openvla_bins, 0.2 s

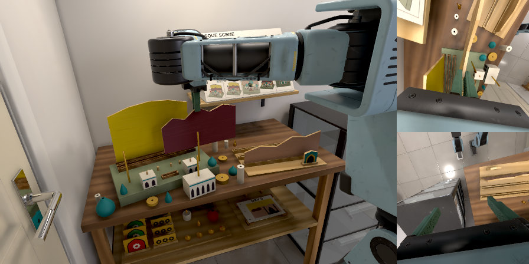R 555 -171 873, 5 91 41, -96 16 -23, 110. L -7 -89 877, 7 90 42, 35 37 -86, 6. Base. Camera 513, -5 -91 -41

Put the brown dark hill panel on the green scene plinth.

128 128 128 128 128 128 255 91 131 124 130 124 126 0 128 128 128
